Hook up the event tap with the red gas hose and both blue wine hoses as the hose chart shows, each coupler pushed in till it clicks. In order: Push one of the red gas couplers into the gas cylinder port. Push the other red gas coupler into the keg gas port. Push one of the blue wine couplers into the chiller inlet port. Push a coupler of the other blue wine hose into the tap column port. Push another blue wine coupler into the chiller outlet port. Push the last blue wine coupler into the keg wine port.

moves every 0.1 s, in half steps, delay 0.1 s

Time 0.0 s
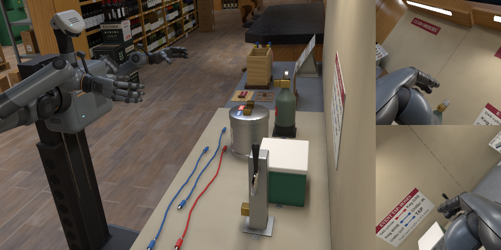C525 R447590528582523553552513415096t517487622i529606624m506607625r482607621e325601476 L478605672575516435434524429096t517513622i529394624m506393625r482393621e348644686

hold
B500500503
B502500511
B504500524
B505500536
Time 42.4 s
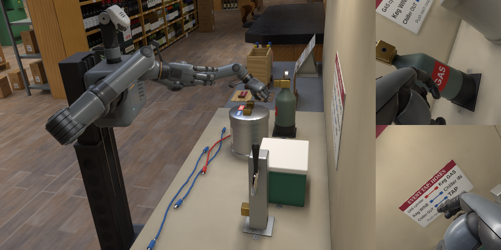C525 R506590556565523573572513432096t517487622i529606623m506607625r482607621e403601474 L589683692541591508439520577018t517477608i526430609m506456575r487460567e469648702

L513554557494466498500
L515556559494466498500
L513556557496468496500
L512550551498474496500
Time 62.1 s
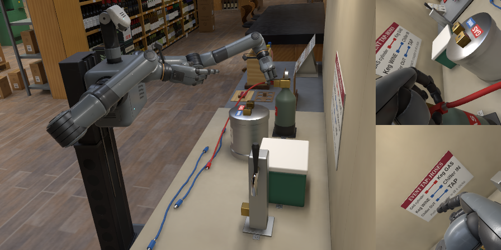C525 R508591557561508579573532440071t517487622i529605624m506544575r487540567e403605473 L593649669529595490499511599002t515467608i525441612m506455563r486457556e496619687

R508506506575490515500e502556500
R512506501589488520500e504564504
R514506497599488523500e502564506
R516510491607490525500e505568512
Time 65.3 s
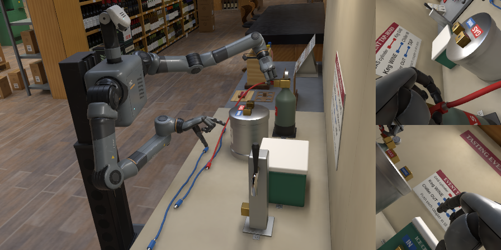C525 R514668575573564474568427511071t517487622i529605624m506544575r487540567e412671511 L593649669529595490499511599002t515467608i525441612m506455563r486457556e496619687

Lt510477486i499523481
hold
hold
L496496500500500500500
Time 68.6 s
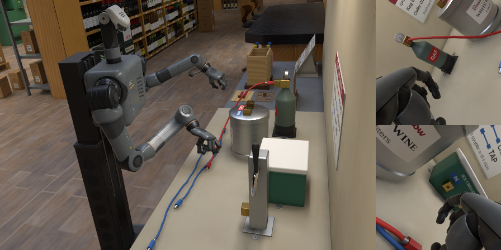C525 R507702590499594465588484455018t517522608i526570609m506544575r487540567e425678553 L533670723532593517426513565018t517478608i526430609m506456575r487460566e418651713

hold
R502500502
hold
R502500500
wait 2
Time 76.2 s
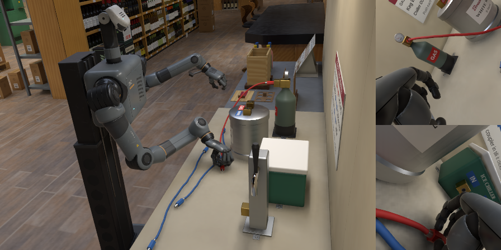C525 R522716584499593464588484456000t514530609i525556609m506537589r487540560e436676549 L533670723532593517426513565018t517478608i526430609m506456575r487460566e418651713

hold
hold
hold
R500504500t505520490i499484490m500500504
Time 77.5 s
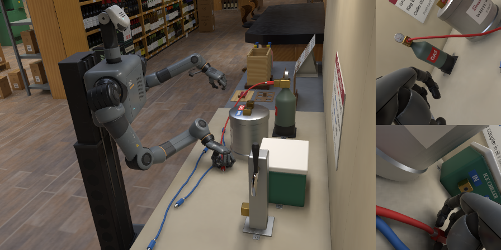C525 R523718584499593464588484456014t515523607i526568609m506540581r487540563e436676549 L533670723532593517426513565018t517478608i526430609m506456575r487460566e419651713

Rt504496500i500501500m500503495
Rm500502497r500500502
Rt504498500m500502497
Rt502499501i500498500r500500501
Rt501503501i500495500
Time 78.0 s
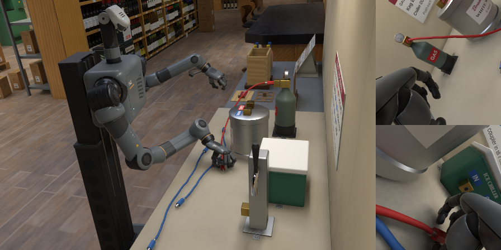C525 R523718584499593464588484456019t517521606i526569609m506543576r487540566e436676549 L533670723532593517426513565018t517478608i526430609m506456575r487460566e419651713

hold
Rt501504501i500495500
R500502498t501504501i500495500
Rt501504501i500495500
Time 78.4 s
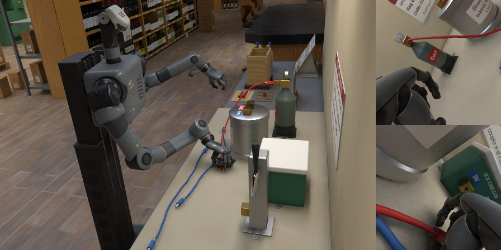C525 R522718584499593464588484456014t517523607i526564609m506544575r487540567e436676549 L533670723532593517426513565018t517478608i526430609m506456575r487460566e418651713

Rt500504500i499495500
Rt500504500i499495500
Rt501503499i500497498m500500499
Rt502510496i499490493m500500497r500500497
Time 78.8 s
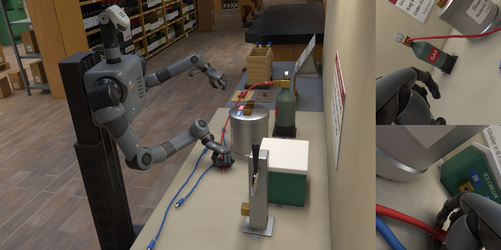C525 R522718584499593464588484456008t517527607i525559610m506544575r487540567e436676549 L533670723532593517425513565018t517478608i526430609m506456575r487460566e418651713

R500502500t503517493i499484489
Rt502513495i499488493m500500497r500500497
Rt502510498i499490496m500500497r500500497
R500502500t502507499i499492497m500500497r500500497
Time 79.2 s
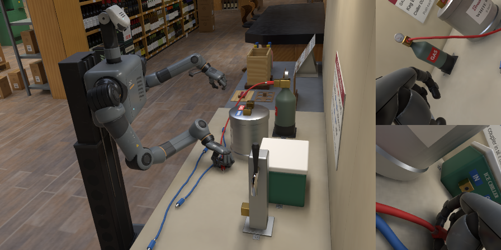C525 R522718584499593464588484456004t516530606i525557608m506544572r487540564e436676549 L533670723532593517426513565018t517478608i526430609m506456575r487460566e418651713

Rm500500497r500500497
R500504500t503508497i499490494m500500497r500500497
Rt503510496i499488493m500500497
Rt504512495i499486491m500500497r500501497
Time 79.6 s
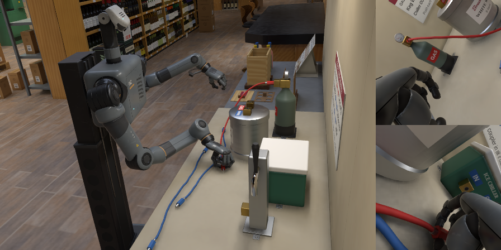C525 R523718584499593464588483456004t516531606i525558609m506544568r487540560e436676549 L533670723532593517426513565018t517478608i526430609m506456575r487460566e419651713

Rt504514494i499485490m500500497
Rt504516494i498483489
Rt505518492i499482487m500501498r500501499
Rt505517493m500497503
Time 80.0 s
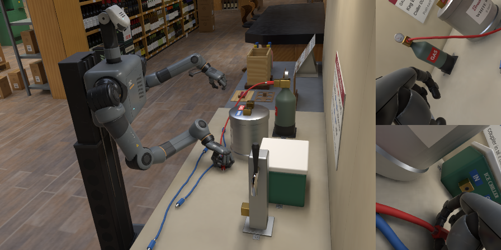C525 R523718584499593464588484456003t516531606i525557608m506544565r487541558e436676549 L533670723532593517426513565018t517478608i526430609m506456575r487460566e419651713

Rm500500507r500501499
hold
Rm500501507
Rm500499505
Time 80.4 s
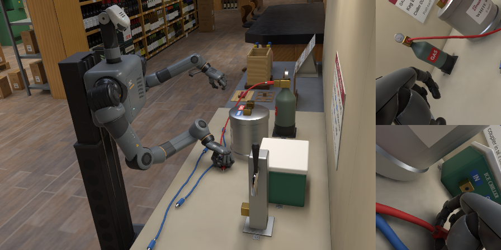C525 R523718584499593464588484455002t515531606i525557608m506543570r486542557e436676549 L533670723532593517426513565018t517478608i526430609m506456575r487460566e418651713

Rm500498504
Rm500498504
Rm500498504
hold
hold
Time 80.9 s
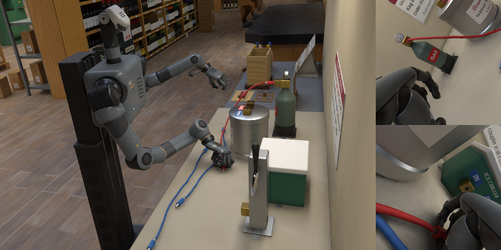C525 R523718584499593464588484455001t515531606i525557608m506540578r486542556e436676549 L533670723532593517426513565018t517478608i526430609m506456575r487460566e418651713

Rm500503508
Rm500504509
Rm500504509
R500504498m500505509
Rm500505509
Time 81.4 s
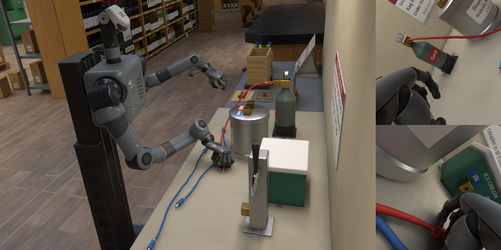C525 R522718584500593464588483456001t515532606i525557609m506541581r486542556e436676549 L533670723532593517426513565018t517478608i526430609m506456575r487460566e418651713

Rm500505509
hold
hold
hold
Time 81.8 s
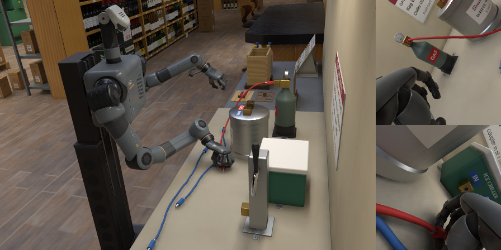C525 R523718584500593464588483456003t515531606i525557609m506546586r486542556e436676549 L533670723532593517426513565018t517478608i526430609m506456575r487460566e418651713

R506482496504498502500
R514454491510498500500
R524430489522494497500m500493500
R529422485530488499500e508498464
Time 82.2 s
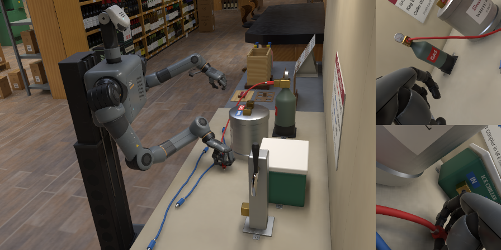C525 R525712583500595469589486456004t516531606i525557609m506547589r486542556e436676547 L533670723532593517426513565018t517478608i526430609m506456575r487460566e418651713

R533424484534486498500e524490447
R535428486536486498500m500493499e531484441
R534434488536486500500m500493499e531480442
R534436492536486500500e526482455
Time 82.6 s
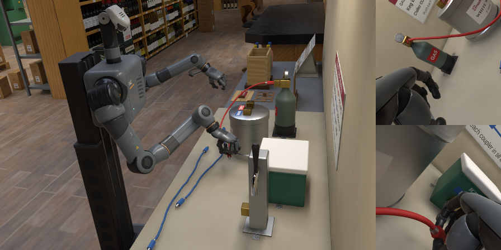C525 R532696581503600495593496463002t517530607i525557609m506540589r486542556e442673535 L533670723532593517426513565018t517478608i526430609m506456575r487460566e419651713

R532438495536484502500
R534440492534484502500
R534444494534484504500
R534446496534484504500e530484489
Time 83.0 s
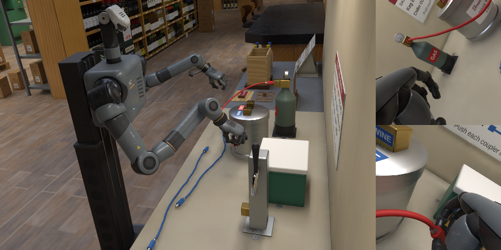C525 R540682581499598522597506475001t518529608i525556609m506537588r486542556e446671532 L533670723532593517426513565018t517478608i526430609m506456575r487460566e418651713

R536446498534484506500e537476478
R538446500532484509500e541472484
R538446502532484509500e544472498
R538448504535484510500
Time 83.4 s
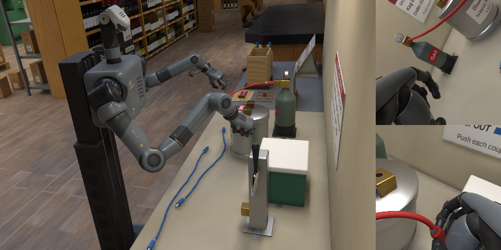C525 R546672582491590543598515488001t518529608i525556609m506537587r486542556e453666530 L533670723532593517426513565018t517478608i526430609m506456575r487460566e418651713

R541446510535484512500e548464506
R543446516533484513500e554452494
R545446520533486513500e556446499
R545448524531486515500e555444514
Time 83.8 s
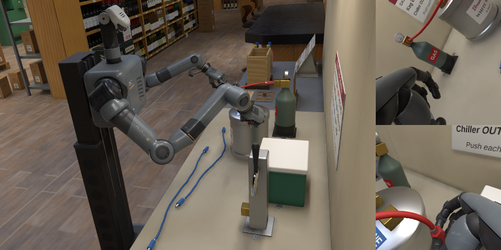C525 R556658585475573564596526508001t518529608i525556609m506536587r486542556e467655530 L533670723532593517426513565018t517478608i526430609m506456575r487460566e418651713

R546448538531486517500e557434513
R544452550531488519500e557426511
R537464554527492517500e547436518
R529476557521494515500e535444522
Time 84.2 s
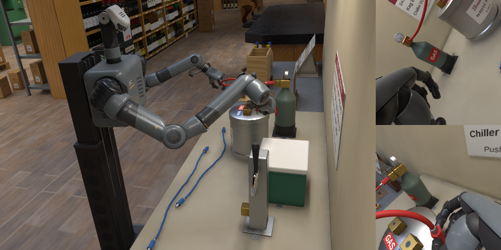C525 R564647593461555574591534523001t518529608i525556609m506536587r486542556e477643533 L533670723532593517425513565018t517478608i526430609m506456575r487460566e418651713

R516488551517496511500e525460517
R506496538510498508500e512476507
R501502518
R500500504
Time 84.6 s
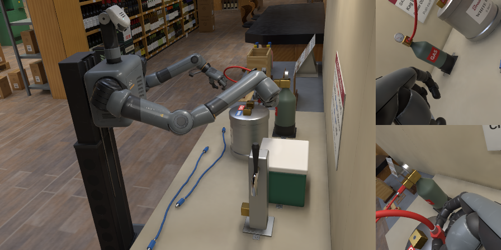C525 R568643605453541578586539532001t518529608i525556609m506536587r486542556e483633537 L533670723532593517425513565018t517478608i526430609m506456575r487460566e418651713

hold
hold
hold
hold
hold
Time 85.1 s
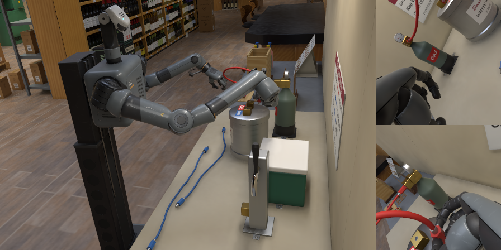C525 R568644605453541578586539532001t518529608i525556609m506536587r486542556e483633537 L533670723532593517426513565018t517478608i526430609m506456575r487460566e418651713

hold
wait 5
R493500524500500494500e498502490
R486502551497500486500e494510492
R477502573495500482500e494518504
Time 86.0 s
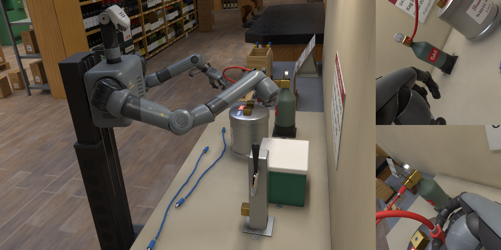C525 R568644607454542578587538531001t518529608i525556609m506536587r486542556e483633536 L533670723532593517426513565018t517478608i526430609m506456575r487460566e419651713

R474502585493500478500e494514504
R478508581495500480500e496510506
R481512569497500484500e500504506
R486516547498500492500e502496500
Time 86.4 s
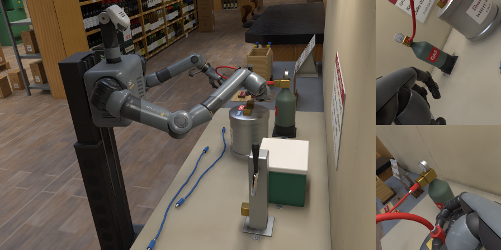C525 R563645624461552576592525530001t518529608i525556609m506536587r486542556e482636537 L533670723532593517426513565018t517478608i526430609m506456575r487460566e418651713

R491514528e502496502
R497508514
R498504506
hold
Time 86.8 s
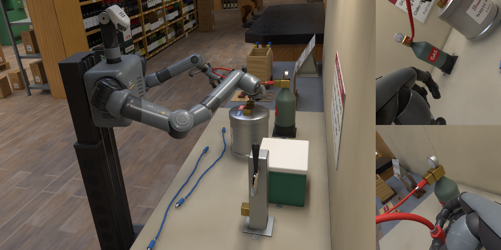C525 R561648631462554575593522530001t518529608i525556609m506536587r486542556e482636538 L533670723532593517425513565018t517478608i526430609m506456575r487460566e418651713

hold
hold
R500502496498500500500
R500504496494500502500
R500506498
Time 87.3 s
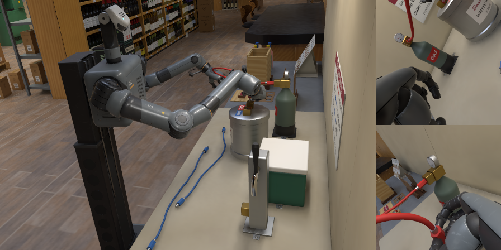C525 R561649631462555575593523530001t518529608i525556609m506536587r486542556e482635538 L533670723532593517426513565018t517478608i526430609m506456575r487460566e418651713

R500508498
R500510498
R500510498
R498510498
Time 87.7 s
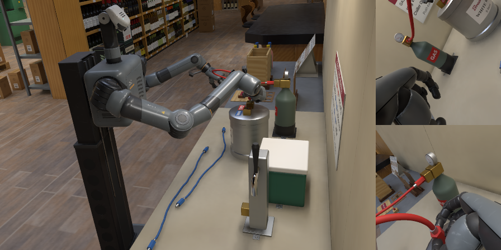C525 R561650631462556574593524530001t518529608i525557609m506536587r486542556e482636538 L533670723532593517426513565018t517478608i526430609m506456575r487460566e418651713

R498510498
hold
hold
hold
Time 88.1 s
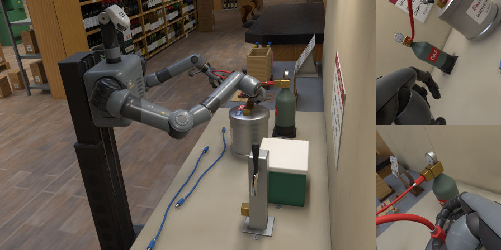C525 R561651631462556574593523530001t518529608i525556609m506536587r486542556e482636538 L533670723532593517426513565018t517478608i526430609m506456575r487460566e418651713

hold
hold
Rt500506498i500496498m500507487r500498510
R500504498t501514494i499489493m500506486r500498508
R502510496t503522490i499482488m500504487r500499504
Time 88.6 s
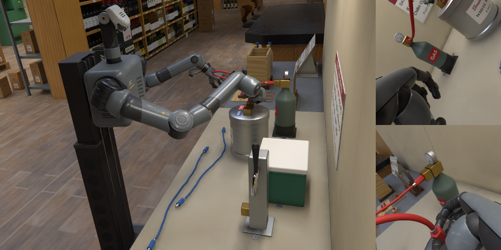C525 R561651631462556574593524530001t518529608i525557609m506538585r487542558e482636538 L533670723532593517426513565018t517478608i526430609m506456575r487460566e418651713

R504518496t504523489i499480486r500500497
R506522496t504522490m500500497r500500497
R506528494m500500497r500500497
R506530494m500500497r500500497
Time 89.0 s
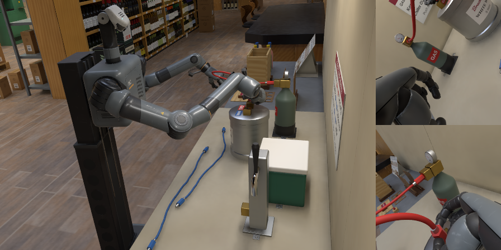C525 R560652631462555574593523530002t517531606i525557609m506542572r487540561e481637538 L532669723532593517426513565018t517478608i526430609m506456575r487460566e418651713

R508532494m500500497
R508528494
R506530494m500500497r500501499
hold
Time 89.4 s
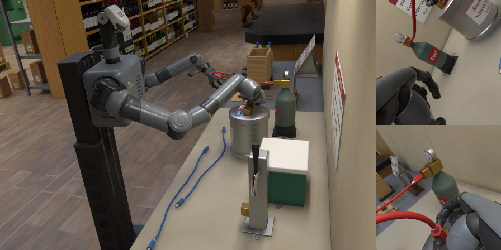C525 R560654631462555574593523530002t517531606i525557609m506542568r487540558e481637539 L532669723532593517426514565018t517478608i526430609m506456575r487460566e418651713

hold
R506514494m500501498r500501499
R506502496
R504494498
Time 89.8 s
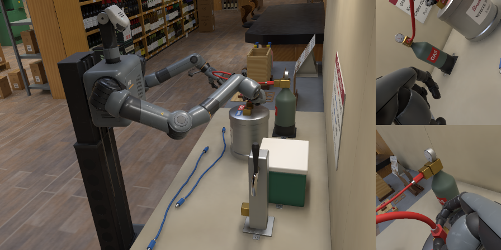C525 R561653631462556574592524530002t516531607i525556609m506543565r487542557e481637538 L532670723532593517426513565018t517478608i526430609m506456575r487460566e418651713

R504490498m500501499r500501499
R504490498
hold
Rt506522489m500501499
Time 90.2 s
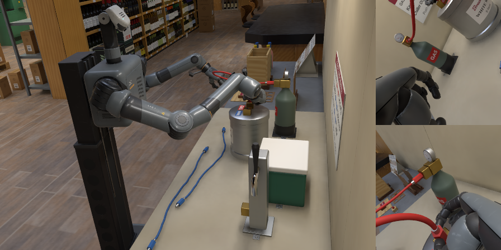C525 R561653631462556574592525529002t515531607i525556609m506544564r486543556e481637538 L533670723532593517426513565018t517478608i526430609m506456575r487460566e419651713

hold
R500500500500500500500
hold
hold
hold
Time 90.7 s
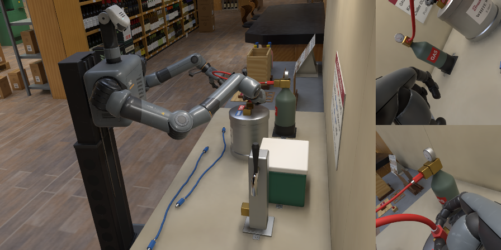C525 R560653631461555574592525529003t515531607i525556609m506545564r486543556e481637538 L533670723532593517426513565018t517478608i526430609m506456575r487460566e419651713

R500500500500500500500
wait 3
Rt506520490
Rt503510496i499490494
Rt500499500i500499500
Ri500501500
Rt500499500i500501500
Rt500498499i500502499
Rt500497499i500503499
Rt501491501i501512499m500499505r500498504
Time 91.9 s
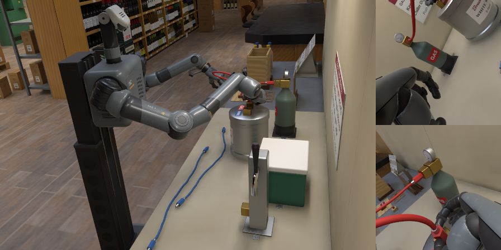C525 R560653631461555574592525529006t514529607i525559610m506545564r486543556e481637538 L533670723532593517426513565018t517478608i526430609m506456575r487460566e418651713

Rt502489501i501512499m500500506r500499505
Rt503494501i501508500m500501507r500500506
Rt502500500m500500506r500499506
R507490486500500498500t501503500m500499505r500499505
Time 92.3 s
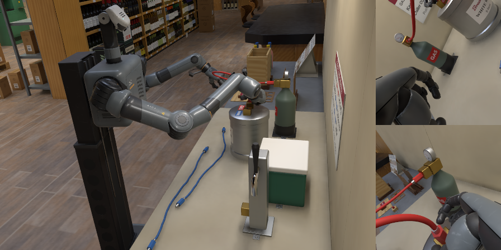C525 R560653631461555574592525530022t517519608i526571609m506545570r487542561e481637538 L533670723532593517426513565018t517478608i526430609m506456575r487460566e418651713

R518474465
R525470439498502494500m500500502r500499502
R526476417492502490500t500501500
R520492401485506485500
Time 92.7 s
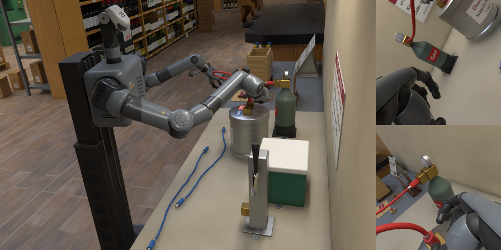C525 R564649624463557573593523529019t517522608i526570609m506543574r487541566e482635535 L533670723532593517426513565018t517478608i526430609m506456575r487460566e418651713

R511508399481508481500
R500526402481510481500
R488536406479512481500
R476544411479514481500
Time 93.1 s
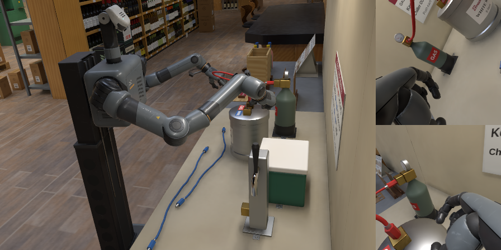C525 R568651602476570567597513521018t517523608i526570609m506544575r487540566e478637522 L533670723532593517426513565018t517478608i526430609m506456575r487460566e419651713

R468546413479516481500e439528429
R460548418477518483500
R452550422477520483500
R445550428477520485500
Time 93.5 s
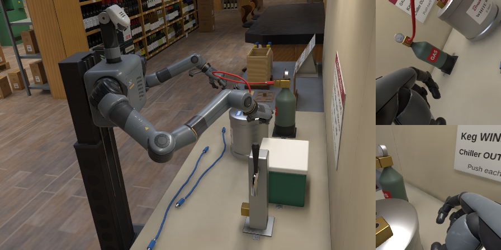C525 R561662580498584554600499505018t517523608i526570609m506544575r487540566e460645503 L533670723532593517426513565018t517478608i526430609m506456575r487460566e418651713

R439548431477522489500
R433548433478526491500
R431546437478528493500
R427542439478528495500
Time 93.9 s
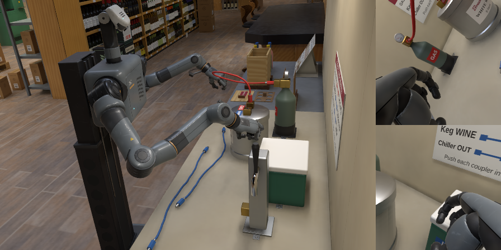C525 R547673564515591538599490487018t517523608i526570609m506544575r487540566e442652495 L533670723532593517426513565018t517478608i526430609m506456575r487460566e418651713

R423540443478528499500
R420540448476528501500
R420536450476530503500e439506487
R418534452476530507500
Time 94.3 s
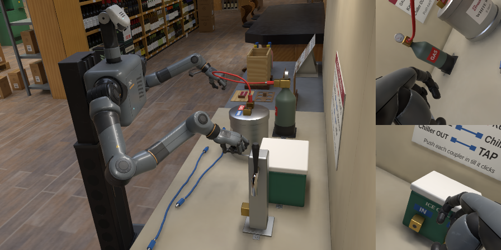C525 R531682551522596518594484469018t517523608i526570609m506544575r487540566e426654492 L533670723532593517426513565018t517478608i526430609m506456575r487460566e418651713

R418532454476530509500
R416530458476528511500
R414528458477528515500
R410528460477526517500e466498498
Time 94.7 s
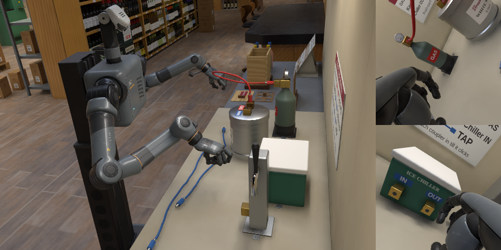C525 R512688540518598497587483453018t517523608i526570609m506544575r487540566e415655491 L533670723532593517426513565018t517478608i526430609m506456575r487460566e418651713

R408528462477526517500e468498497
R410526464477524517500e468500501
R408528466477524519500e468500503
R417530472481520519500e468502505
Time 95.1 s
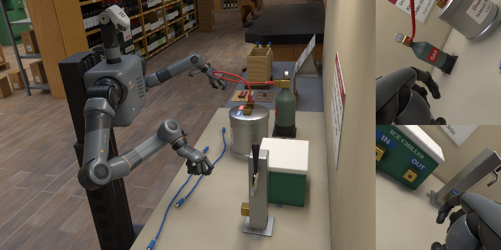C525 R492693531505597478579483441018t517523608i526570609m506544575r487540566e407654490 L533670723532593517426513565018t517478608i526430609m506456575r487460566e418651713

R429534477483516517500e461514518
R447534484487512513500e459524530
R468534491490508510500e466526534
R486524497e481520525
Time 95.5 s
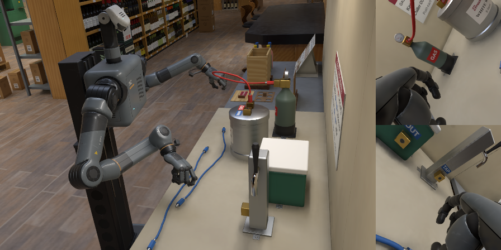C525 R477700526492594467574484434018t517523608i526570609m506544575r487540566e398658495 L533670723532593517426513565018t517478608i526430609m506456575r487460566e418651713

R498512498498502502500
hold
hold
R500504500
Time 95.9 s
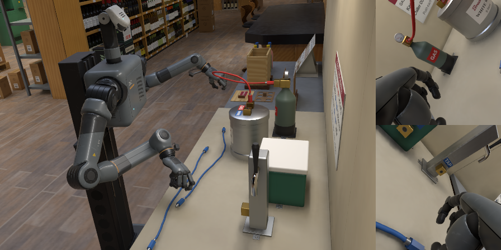C525 R476702526490593466573484434018t517523608i526570609m506544575r487540566e398659496 L533670723532593517426513565018t517478608i526430609m506456575r487460566e418651713

R498530496
R498556492500498500500
R500562492
R502552496
